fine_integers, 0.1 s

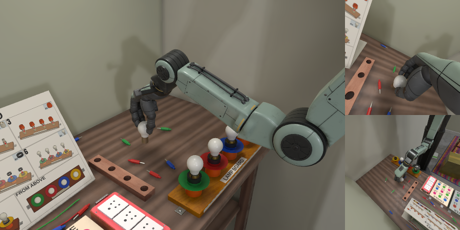R 677 -207 986, 1 0 -100, 80 -60 1, 36, tips 20 27 148, 31 83 150, 8 82 149, -13 51 68. Base. Camera 347 495 1447, 28 -83 -48, -95 -32 1
67741,-20684,98568,28014,14054,97,3631,1955,2703,14831,3064,8261,14969,843,8227,14941,-1333,5087,6812,0,0,0

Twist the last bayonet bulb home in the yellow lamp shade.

63398,-23447,99057,27781,14705,-36,2135,2069,4419,14422,2950,7318,14765,816,7385,14647,-1330,5092,6800,-15,0,5
